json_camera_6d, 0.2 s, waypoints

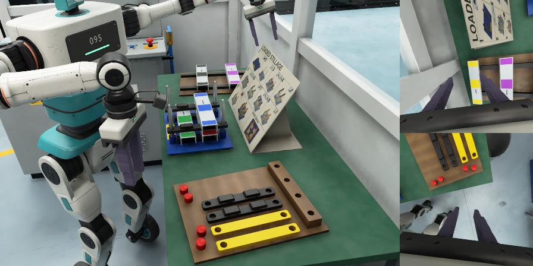R -155 96 784, 4 84 55, -24 54 -81, 41. L 297 -417 1481, 31 79 53, -95 28 14, 75. Base. Camera 1539, -4 -84 -55
{"right": {"position": [-0.155, 0.096, 0.784], "rotation": [0.970, 0.096, -0.222, -0.238, 0.540, -0.807], "gripper": 0.041}, "left": {"position": [0.297, -0.417, 1.481], "rotation": [0.038, 0.547, -0.836, -0.949, 0.281, 0.140], "gripper": 0.075}, "base": [0.000, 0.000, 0.000]}

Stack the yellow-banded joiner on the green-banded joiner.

{"right": {"position": [-0.155, 0.096, 0.784], "rotation": [0.970, 0.097, -0.222, -0.238, 0.539, -0.808], "gripper": 0.041}, "left": {"position": [0.305, -0.400, 1.529], "rotation": [0.038, 0.542, -0.839, -0.939, 0.307, 0.155], "gripper": 0.075}, "base": [0.000, 0.000, 0.000]}
